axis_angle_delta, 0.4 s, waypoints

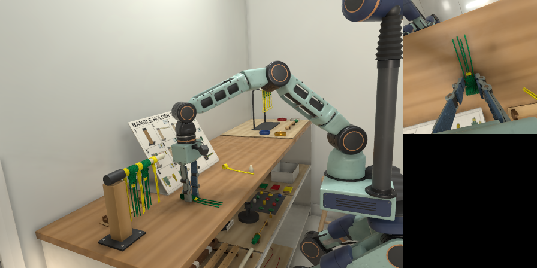R 479 393 23, 0 0 -100, 5 100 0, 32. Base. Camera -22 1160 423, 49 -85 -21, -87 -49 -8

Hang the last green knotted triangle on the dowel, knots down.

position: 0.0 0.0 0.8; rotation: 0.77 -0.64 0.00 0.5; gripper: 0.0
base: 0.0 0.0 0.0
